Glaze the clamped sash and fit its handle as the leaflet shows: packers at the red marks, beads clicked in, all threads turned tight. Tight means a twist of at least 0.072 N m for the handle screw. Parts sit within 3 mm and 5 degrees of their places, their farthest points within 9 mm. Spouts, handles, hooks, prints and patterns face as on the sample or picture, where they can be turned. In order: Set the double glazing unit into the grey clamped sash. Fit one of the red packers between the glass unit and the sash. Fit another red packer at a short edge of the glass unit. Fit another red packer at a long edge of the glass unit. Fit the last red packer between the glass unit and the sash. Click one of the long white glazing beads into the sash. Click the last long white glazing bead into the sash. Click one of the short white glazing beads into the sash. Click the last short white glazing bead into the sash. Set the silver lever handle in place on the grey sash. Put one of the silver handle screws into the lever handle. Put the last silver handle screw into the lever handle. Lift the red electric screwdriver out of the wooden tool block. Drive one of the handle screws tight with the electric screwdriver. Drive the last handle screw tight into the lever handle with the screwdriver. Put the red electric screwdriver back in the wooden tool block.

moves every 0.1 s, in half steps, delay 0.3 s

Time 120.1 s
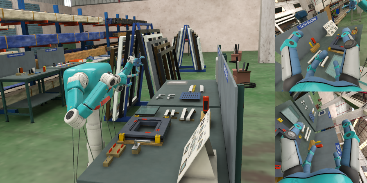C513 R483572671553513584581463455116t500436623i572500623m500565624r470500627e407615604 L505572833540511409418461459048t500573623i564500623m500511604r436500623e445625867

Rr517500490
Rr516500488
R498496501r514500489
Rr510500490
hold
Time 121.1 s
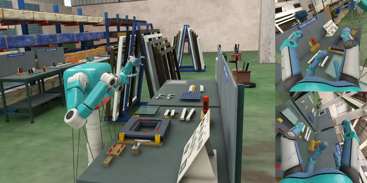C513 R483572672553513584581463455115t500435623i572500623m500564624r512500604e407614604 L505572833540511409418461458048t500573623i564500623m500511604r436500623e445625867

R542562571482498516500 L526596490528502544500
R539570587480498518500 L528610488531502549500
R529572598479498519500e583494525 L529616487534500550500
R518572603479498519500 L531616486536498550500
R506574605479498521500 L531616486537496547500
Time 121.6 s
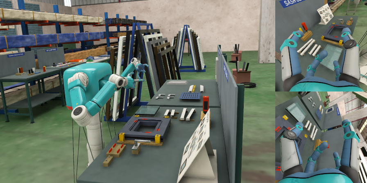C513 R493585684549528582586467460115t500435623i572500623m500564624r512500603e417610604 L510592831531539413431447451048t500573623i564500623m500511604r436500623e442622870

R498574605477498521500 L531618486537494547500
R496576604477498520500 L529616485537494545500
R498578603477498520500 L529614485536494543500e557494481
R505578601477500521500 L526608488532494536500e553506474
R515576598477500521500 L518596490525494528500e542512473
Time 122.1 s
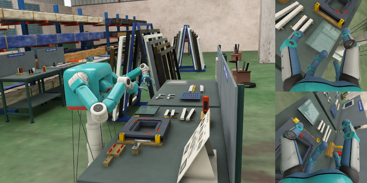C513 R496605712540552575592476468115t500435623i572500623m500564624r512500603e440611614 L517626828507574433459440431048t500573623i564500623m500511604r436500623e447615874

R519578599477498521500 L510578493515496516500
R519578599477498521500 L505558496509498508500
R519578599479498519500 L499538498
R520576594479498519500 L499520498
R518576580482498516500 L498506501
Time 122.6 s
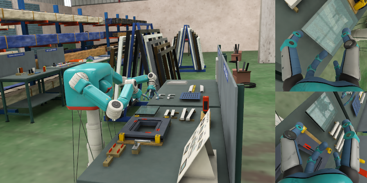C513 R500628738526573562596489472115t500435623i572500623m500564624r512500603e460614639 L522652826488586451478449417048t500573623i564500623m500511604r436500623e459616868

R515572562485500513500 L498500501
R509564537492500507500 L498498501
R504552520497500503500
R500536506
R499518502
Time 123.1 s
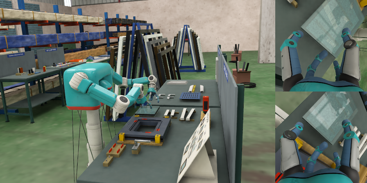C513 R504649759514586549597499475115t500435623i572500623m500564624r512500603e468614666 L522657826487587452478450416048t500573623i564500623m500511604r436500623e459617867

R498508501500500500500
hold
hold
hold
R500502500 L498502499
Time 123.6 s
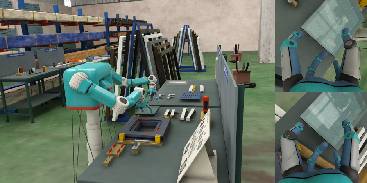C513 R505657761513587548597500475115t500435623i572500623m500564624r512500603e466616671 L522657826487587452478450416048t500573623i564500623m500511604r436500623e459617867

R501506502 L498506499
R499512504502502499500 L495512497
R500518506 L493518498
R500520506 L493524496500502500500
R502516508 L493526496
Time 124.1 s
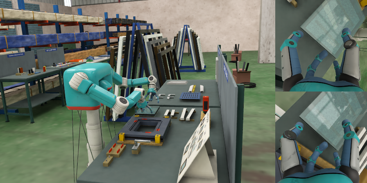C513 R505658761513586549597500474115t500435623i572500623m500564624r512500603e466617671 L522658826487587452478450416048t500573623i564500623m500511604r436500623e459618866

R503510510 L494520493
R502506512 L496512493
R502502514 L495506491
R502498514 L495502489
R503496516t500496499m500499499 L495500485
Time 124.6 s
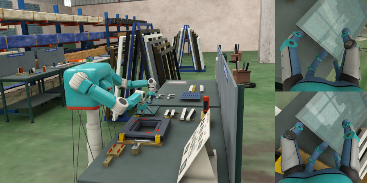C513 R506663763513586549597500474115t500435623i572500623m500564624r512500603e465619673 L520664825487587452477450417048t500573623i564500623m500511604r436500623e457620865

R501496518t500492499 L494500479
R500494521 L493500475i498500501
R499494523t500494499m500501500 L492500473
Rt500494499m500503501 L491500471r501500501
Rt500496499m500501502 L491500471i498500502r502500502
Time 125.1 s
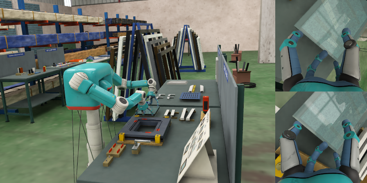C513 R507664764513587547596500473119t500430622i572500623m500563622r512500603e465618675 L520665824488588453477452415048t500573623i565500623m500511604r435500623e457620865

Lr503500502
hold
hold
R495488526 L492498473
R495484526 L491494471
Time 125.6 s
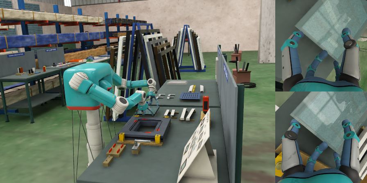C513 R507664764514587547596500473125t500426622i572500623m500564623r512500603e465618676 L520665824488588454477452415048t500573623i564500624m500511604r434500623e457620865

R495472525 L493482469e505508490
R494460521 L492470465e507506489
R493444512 L490454459494502502500
R492434502 L487446450
R494438479t500517502m500500499 L488450439i502500499r510500502
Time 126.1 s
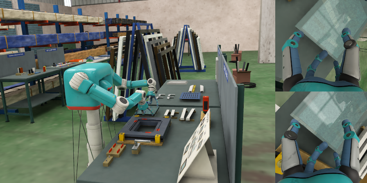C513 R507663763513588546596500473126t500425622i572500623m500565624r512500603e465618675 L520664823488588454478453415048t500573623i564500624m500511604r434500624e457620865

R495444464 L489454430r512500502
R497460476t500522503 L493470443r515500503
Rt500525502 L494486466i501500499
Rt500522504 L497494482
Rt500519507 Lr515500504
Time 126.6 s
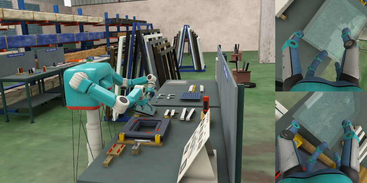C513 R505651755512587548598498479121t500429621i572500623m500564623r512500603e467615667 L518652813485588454473452417048t500573623i564500624m500511604r428500621e461619864

Rt500515507
Rt500515506
Rt500510505
R500498500500500500500t500502502 L500498500500500500500
Rt500496499
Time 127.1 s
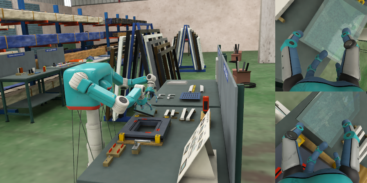C513 R504650754510587548598500479115t500436625i572500623m500564623r512500603e467614665 L517652812485588454472452417048t500573623i565500623m500511604r425500620e461619864

Rt500491496
Rt500495496
Rt500500498
R498500501498502501500 L499498502
R492508502490504501500t500501499 L498500507500498500500
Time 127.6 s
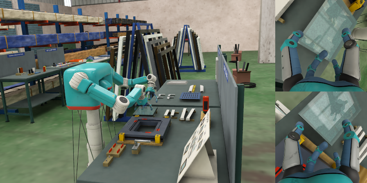C513 R505650754510587548598500480117t500434625i572500623m500564623r512500603e467614665 L518652812484588455471452417048t500573623i565500623m500511604r442500624e462618864

R487516506482506503500 L496504514500496500500
R484520509480506504500 L493510525498494501500
R485518507483504505500 L493516533498492501500
R490510503489502503500 L491518534498492501500
R494504502494502502500 L491516532498492501500
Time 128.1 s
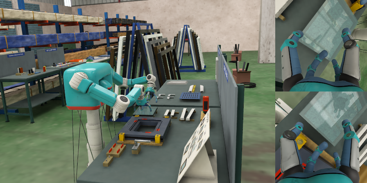C513 R503653755510591540597500476115t500435623i572500623m500564623r512500603e468613668 L517653814485588454474452416048t500573623i565500623m500511604r442500625e460618865

L493512525498494501500
L496506516500496500500
L498502507
L499500502
hold
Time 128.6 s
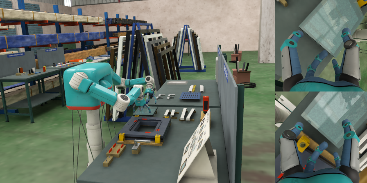C513 R501656756509594533597500475115t500435623i572500623m500564623r512500603e469613672 L515657822488587451480450416048t500573623i565500623m500511604r442500625e454619868

hold
hold
R500500500 L498500499
R501506502 L499504496
R500514506 L498512494
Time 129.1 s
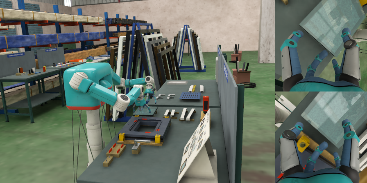C513 R501656756509594533597500475115t500435623i572500623m500564623r512500603e469613672 L515658822488587452480450416048t500573623i565500623m500511604r442500625e453619868

R500518508 L498518492
R500522508 L496522493
R500522508 L495522491e497518489
R500516508 L497518490500498500500
R500510508 L497510490
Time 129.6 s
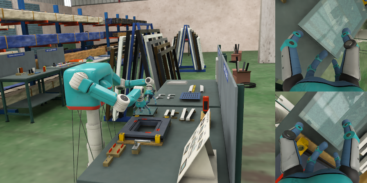C513 R502659757508594533597500474115t500435623i572500623m500564623r512500603e468614673 L515661821488587452480450415048t500573623i565500623m500511604r442500625e453620867

R501504510 L495504491
R502502512t500499500 L495500489
R501498516500500500500t500495500 L495500483
R502498520t500497501 L494498479
R501496525t500499502 L493498477496498501500
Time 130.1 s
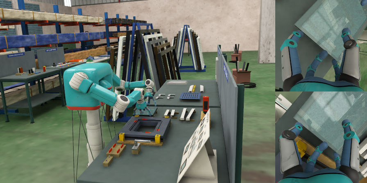C513 R502663759508594533597500475116t500434622i572500623m500564623r512500603e467615676 L515665819488587452480451415048t500573623i565500623m500511604r443500624e453623866

R500496529t500499501m500502500 L494498473
R498494530t500498501m500504501 L493498469
R497494532t500499500
Rt500501500m500505500 Li499500500
R497494532507502496500t500502499m500507499
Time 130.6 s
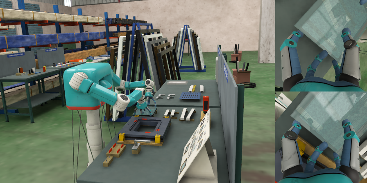C513 R503664759507595530597501476120t500429623i572500623m500563623r512500603e468614678 L514665819488588454479453414048t500573623i565500623m500511604r441500624e453622866

hold
L492498467
hold
R497490530 L492496467
R497486530 L492490467
R496476528 L490480466
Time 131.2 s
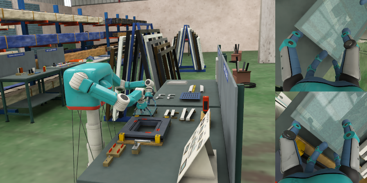C513 R503664759507595530597500476123t500429622i572500623m500566624r512500603e468614678 L514665819488588455480453414048t500573623i565500623m500511604r441500624e453622866

R495462526 L489470464
R495444518 L489456455
R494434508 L488446445
R493436492t500506501m500497499 L488446433i500500501
R498444471t500513504 L489452422
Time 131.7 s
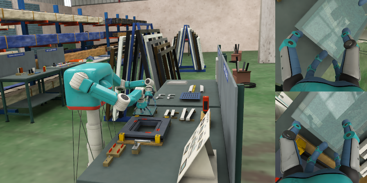C513 R503661758507596529597500476124t500430622i572500623m500567624r512500603e468613678 L514662818488588455480453414048t500573623i565500622m500511604r441500624e453622866

R500458471t500520506m500496500e503492461 L490462424e520516475
R500474492t500522506m500498500 L492478446
Rt500522506
Rt500515504
Rt500502502
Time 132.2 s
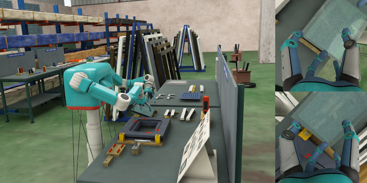C513 R502651748507595530598499482121t500431622i572500623m500565623r512500603e470610667 L513651806486588455475453415048t500573623i565500623m500511604r436500623e459621864

Rt500484497
Rt500469490
Rt500468487
R498496499500500500500t500474486 L498496501500500500500
Rt500491493
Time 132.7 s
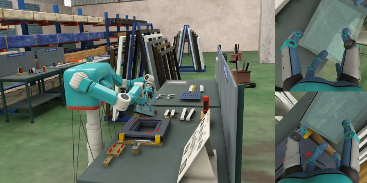C513 R502651748508595529598498480105t500445627i572500623m500565623r512500603e470610666 L513651806486588454475452416048t500573623i565500624m500511604r425500619e459621863

Rt500505501 L498498501
Rt500518508
Rt500520509
R498498501t500510507m500502501r494500508
Rt500505504r485500513
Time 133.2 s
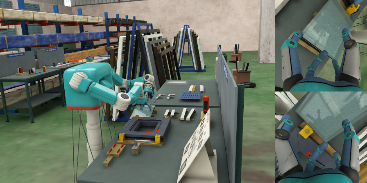C513 R502650748507595529598498481126t500416615i572500623m500565623r512500603e470609666 L513651805485588454473452416048t500573623i565500624m500511604r442500624e460620863

Rt500500502m500502501r485500513
Rt500497500m500504500r484500511
Rt500496499m500505499r482500510
Rm500505499r482500509
Rr481500508
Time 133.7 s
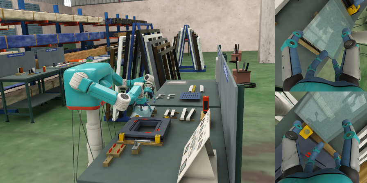C513 R502651748508595529598498480123t500431624i572500623m500567624r499500615e470610666 L513651806485588454475452416048t500573623i565500624m500511604r442500625e460621863

Rr480500506
Rr479500504
Rr479500502
Rr479500501
Rr479500499
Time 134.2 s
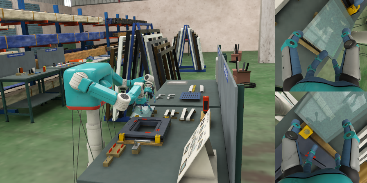C513 R502651748508595529598498480126t500427623i572500623m500573623r474500627e470610666 L513651806485588454475452416048t500573623i565500624m500511604r442500625e460621863

Rr479500497
R498496501499498498500r479500496 L498498501
R494498508501488496500r481500495 L500500506
R491498517502476491500 L500502513
R484498530501458483500 L501504525
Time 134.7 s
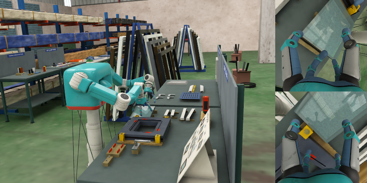C513 R502651748508595529598498480126t500427623i572500623m500573623r447500628e470610666 L513651806485588454475452416048t500573623i565500624m500511604r442500625e460621863

R478500538501442477500 L500508535500498500500
R475500543501434475500 L501512544498498501500
R479500540501438477500 L502514548498498501500
R484498530501454483500 L502514549e480500510
R491498517501472489500 L502512549499498498500
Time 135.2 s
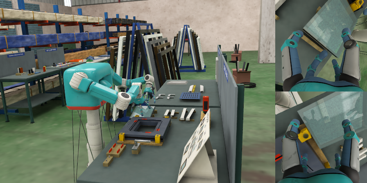C513 R499651754510594533598484515126t500427623i572500623m500573623r428500623e471609668 L513653812486588454475452416048t500573623i565500624m500511604r442500625e458620865

R494498508500486494500 L502512543
R497498503501494498500 L503510537498498501500
L501506525
L500502515
L498498507
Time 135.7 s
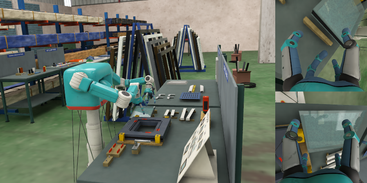C513 R496651760511592537586473544126t500427623i572500623m500573623r428500623e472607671 L514657824487587452476451416048t500573623i565500624m500511604r442500625e453619868

L499498502
R498498501 L498498501
hold
hold
R498506501
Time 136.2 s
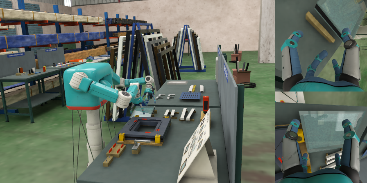C513 R496651760510592537585473544126t500427623i572500623m500573623r428500623e472607671 L514658827487587452477450416048t500573623i565500624m500511604r442500625e452618869

R498516501
R498528501
R498536501
R498536501
R500532500
